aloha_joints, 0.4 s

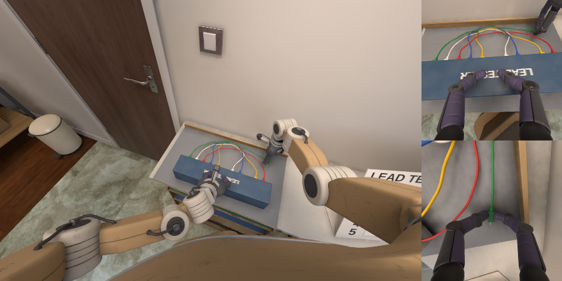R joints 27 7 9 49 -10 -77 48, 429 -363 23, 0 0 -100, 64 -77 0, 6, tips 0 -12 143, 0 10 143. L joints 30 -1 -94 76 20 -53 139, 358 -102 108, 61 -40 -68, -55 -84 0, 20, tips 0 19 146, 0 -18 147. Torso joints 657. Base. Camera 85 -15 738, 58 -12 -81, -20 -98 0
[0.529, -0.023, -1.639, 1.333, 0.353, -0.920, 2.420, 0.16, 0.000, 0.019, 0.146, 0.000, -0.018, 0.147, 0.476, 0.124, 0.161, 0.857, -0.170, -1.343, 0.845, 0.04, 0.000, -0.012, 0.143, 0.000, 0.010, 0.143, 0.657, 0.000, 0.000, 0.000]

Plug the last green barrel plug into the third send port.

[0.521, -0.029, -1.634, 1.302, 0.333, -0.909, 2.426, 0.20, 0.000, 0.022, 0.147, 0.000, -0.020, 0.148, 0.464, 0.121, 0.171, 0.906, -0.177, -1.381, 0.846, 0.00, 0.000, 0.007, 0.133, 0.000, -0.018, 0.127, 0.657, 0.000, 0.000, 0.000]
